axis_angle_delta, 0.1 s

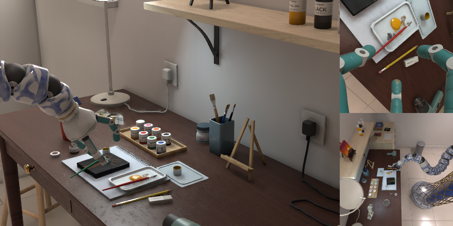R 557 322 137, 40 43 -81, 91 -28 30, 70, tips 0 -43 147, 37 21 146, -37 22 147. Camera 997 -959 711, -19 92 -33, 98 19 -2

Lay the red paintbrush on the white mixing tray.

done
